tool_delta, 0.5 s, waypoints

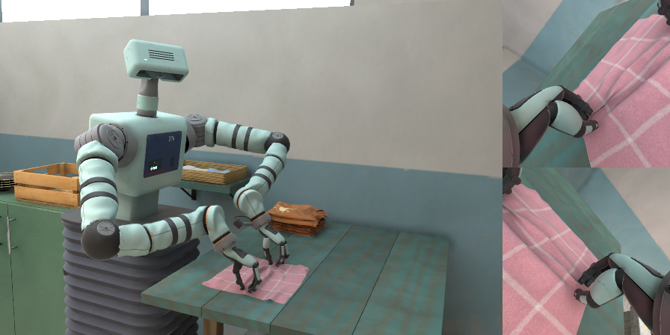R 2 512 1165, 4 100 -2, 92 -5 -39, 10, tips 13 27 103, 18 47 104, 4 53 104. L 83 512 1350, -1 100 0, -92 -1 39, 10, tips 13 -29 104, 17 -51 105, 4 -51 105. Base. Camera 1324, 0 16 99, 100 -3 0

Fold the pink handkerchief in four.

R500501501500500500502t500498501i500501501m500499501 L500500502500500500502t500501500i500499501m500499501 B500500500
